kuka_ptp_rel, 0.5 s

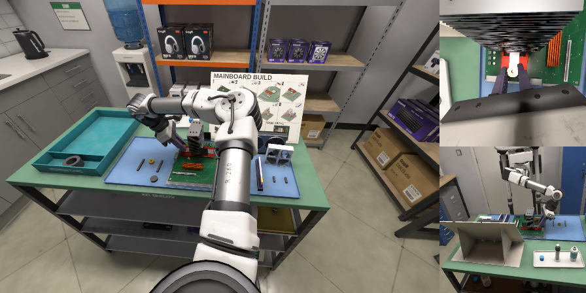R joints 26 109 -107 86 -85 100 146, 794 31 59, -2 -49 -87, -100 4 0, 21. Torso joints 623. Base. Head -11 43. Camera 251 -16 540, 72 -14 -68, -20 -98 0

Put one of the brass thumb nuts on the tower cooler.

PTP_REL {A1 4.81, A2 -2.32, A3 4.93, A4 -1.83, A5 5.98, A6 -3.51, A7 1.56}
GRIP(36.1)
